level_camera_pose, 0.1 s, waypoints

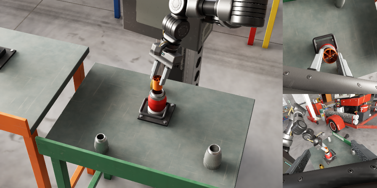R -196 762 1315, 63 32 -71, -75 1 -66, 110. L 59 1055 1159, -28 92 -26, -69 0 72, 35. Camera 1229, 0 70 72, 100 0 0
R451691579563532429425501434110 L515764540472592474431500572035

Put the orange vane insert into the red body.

L515765539473592474431500573000
